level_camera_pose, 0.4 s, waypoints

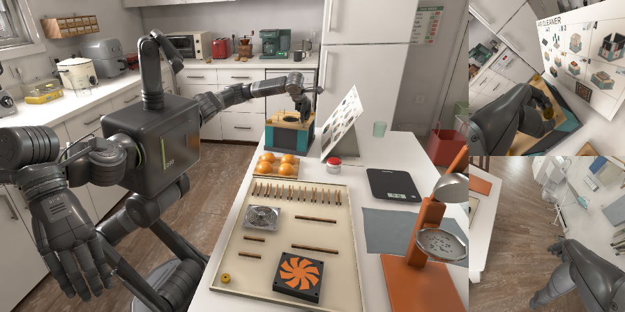R -267 384 350, 0 100 0, 66 0 -75, 96, tips 15 -12 123, 21 106 124, 4 106 125, -13 107 122, -28 104 102. L 301 511 1283, 0 100 0, -52 0 -85, 21, tips 15 -29 124, 23 -65 125, 6 -64 125, -10 -43 56, -22 -42 51. Base. Camera 1452, -3 47 88, 100 6 0
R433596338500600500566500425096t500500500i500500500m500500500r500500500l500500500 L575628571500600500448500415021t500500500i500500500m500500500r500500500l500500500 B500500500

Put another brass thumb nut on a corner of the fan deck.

L575630571500600499448500415005t500491498i499504499m500503499
